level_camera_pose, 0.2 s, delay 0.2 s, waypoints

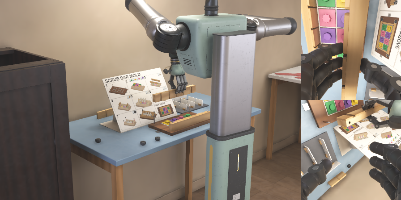R 324 489 2450, -63 69 -35, -58 -72 -38, 56, tips 0 -38 144, 23 35 146, 0 36 146, -23 36 147. L 144 617 2278, 5 100 -7, -64 9 76, 18, tips 0 19 145, 23 -17 146, 0 -17 146, -23 -17 147. Base. Camera 1638, 0 28 96, 100 1 0
R581622863437569465442428462056t500500500i500500500m500500500r500500500 L536654820505600493436509576018t500500500i500500500m500500500r500500500 B500500500

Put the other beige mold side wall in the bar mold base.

R581623863437569465442428462056t500501500 L536662818500600497446503584003t500478490i500512495m500512496r500513495
